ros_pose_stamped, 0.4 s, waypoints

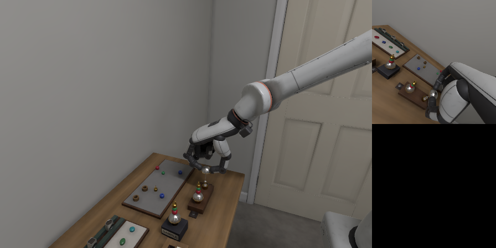R 547 -49 86, 0 0 -100, 100 -2 0, 12, tips 25 42 155, 25 88 157, 9 63 92, -15 60 82, -31 58 74. Camera 391 516 497, 34 -85 -39, -93 -38 1
pose: {position: {x: 0.5474, y: -0.0486, z: 0.0862}, orientation: {x: 0.713, y: 0.701, z: 0.000, w: 0.001}}
gripper: {position: 0.0120}
thumb: {thumb_x: 0.0246, thumb_y: 0.0421, thumb_z: 0.1550}
index: {index_x: 0.0252, index_y: 0.0880, index_z: 0.1570}
middle: {middle_x: 0.0090, middle_y: 0.0628, middle_z: 0.0920}
ring: {ring_x: -0.0146, ring_y: 0.0599, ring_z: 0.0815}
little: {little_x: -0.0313, little_y: 0.0582, little_z: 0.0740}

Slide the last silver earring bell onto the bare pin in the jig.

pose: {position: {x: 0.5476, y: -0.0491, z: 0.0759}, orientation: {x: 0.713, y: 0.701, z: -0.001, w: 0.001}}
gripper: {position: 0.0000}
thumb: {thumb_x: 0.0250, thumb_y: 0.0463, thumb_z: 0.1532}
index: {index_x: 0.0259, index_y: 0.0841, index_z: 0.1551}
middle: {middle_x: 0.0090, middle_y: 0.0627, middle_z: 0.0922}
ring: {ring_x: -0.0148, ring_y: 0.0599, ring_z: 0.0815}
little: {little_x: -0.0307, little_y: 0.0582, little_z: 0.0741}
